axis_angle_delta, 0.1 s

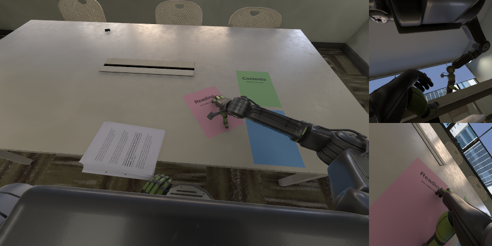R 522 -144 745, 7 -13 -99, 94 34 2, 96, tips 13 -37 106, 21 130 107, 3 130 108, -13 131 104, -30 124 84. L 167 74 751, 81 -56 -17, -20 0 -98, 40, tips 15 -19 124, 21 -75 126, 4 -74 125, -12 -74 122, -27 -76 109. Base. Head 5 58. Camera 88 6 1325, 54 4 -84, 8 -100 0

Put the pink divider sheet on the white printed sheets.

right position: -3.7 0.3 -0.5; rotation: 0.00 0.00 1.00 9.0; thumb: 0.3 0.1 0.1; index: 0.0 0.0 0.0; middle: 0.1 0.0 0.0; ring: 0.0 0.0 0.0; little: 0.0 0.1 -0.1
left position: 0.0 0.0 0.0; rotation: -0.87 0.19 0.46 0.1; thumb: 0.0 0.1 0.0; index: 0.0 0.0 0.0; middle: 0.0 0.0 0.0; ring: 0.0 0.0 0.0; little: 0.0 0.0 0.0
base: 0.0 0.0 0.0
head: -0.1 -0.1
